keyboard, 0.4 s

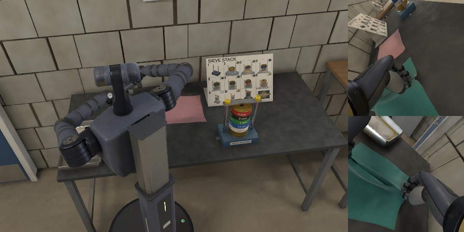R -334 1278 1505, -2 100 0, -99 -2 -13, 0, tips 17 44 122, 23 56 125, 5 53 124, -10 43 56, -22 41 51. L -296 1278 1310, 2 100 0, -99 2 -14, 0, tips 15 -28 123, 20 -44 123, 5 -42 123, -10 -43 56, -22 -42 51. Base. Camera 1324, -2 69 72, 100 3 0

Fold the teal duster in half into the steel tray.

R> d1 r44 w1 thumb 0 2 0 index 0 -1 0 L> d1 r44
